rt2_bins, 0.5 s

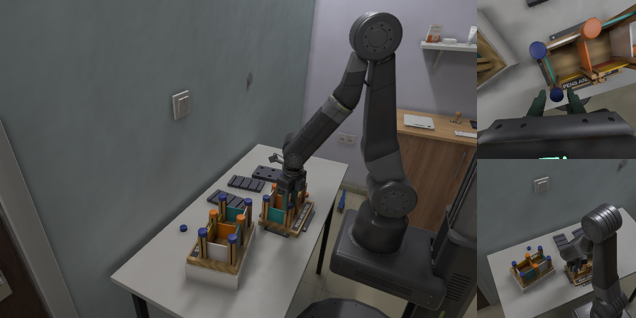R 348 13 122, 0 0 -100, -27 -96 0, 41. Base. Camera 121 838 747, 41 -78 -47, -89 -46 1

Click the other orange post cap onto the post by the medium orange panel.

0 128 108 149 128 128 147 159 128 128 128
